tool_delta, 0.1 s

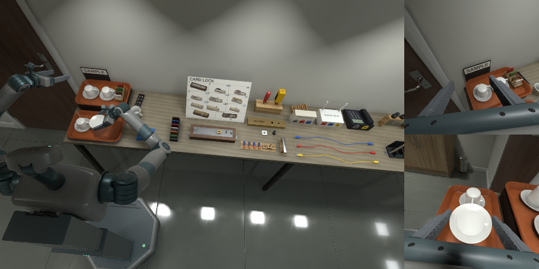R -606 1344 830, -77 63 6, 7 0 100, 110. L -775 1085 984, 26 57 78, 95 0 -31, 94. Base. Camera 1427, 5 87 49, 100 -6 0

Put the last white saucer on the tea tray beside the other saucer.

R482498514500500500490 L500500500 B500500500
